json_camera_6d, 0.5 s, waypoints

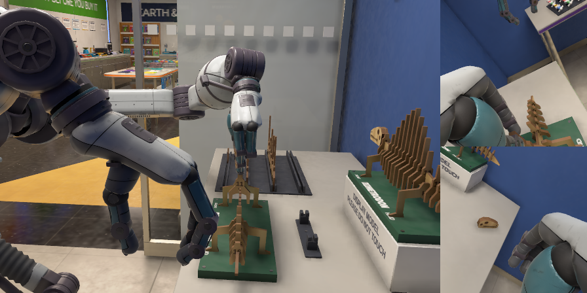R -77 118 454, -1 96 27, 100 3 -6, 50, tips 22 23 153, 30 93 155, 6 94 154. L 47 42 832, -2 98 22, -11 -22 97, 0, tips 21 -46 153, 25 -68 155, 9 -56 78. Base. Camera 489, 1 -96 -28
{"right": {"position": [-0.077, 0.118, 0.454], "rotation": [0.069, -0.266, 0.961, 0.998, 0.032, -0.062], "gripper": 0.050, "thumb": [0.022, 0.023, 0.153], "index": [0.030, 0.093, 0.155], "middle": [0.006, 0.094, 0.154]}, "left": {"position": [0.047, 0.042, 0.832], "rotation": [-0.994, 0.009, -0.111, -0.111, -0.216, 0.970], "gripper": 0.000, "thumb": [0.021, -0.046, 0.153], "index": [0.025, -0.068, 0.155], "middle": [0.009, -0.056, 0.078]}, "base": [0.000, 0.000, 0.000]}

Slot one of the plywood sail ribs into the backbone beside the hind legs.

{"right": {"position": [-0.077, 0.118, 0.455], "rotation": [0.068, -0.266, 0.961, 0.998, 0.032, -0.062], "gripper": 0.050, "thumb": [0.022, 0.023, 0.153], "index": [0.030, 0.094, 0.155], "middle": [0.006, 0.094, 0.154]}, "left": {"position": [0.046, 0.074, 0.830], "rotation": [-0.993, 0.013, -0.114, -0.114, -0.209, 0.971], "gripper": 0.000, "thumb": [0.022, -0.053, 0.151], "index": [0.026, -0.061, 0.153], "middle": [0.009, -0.056, 0.078]}, "base": [0.000, 0.000, 0.000]}
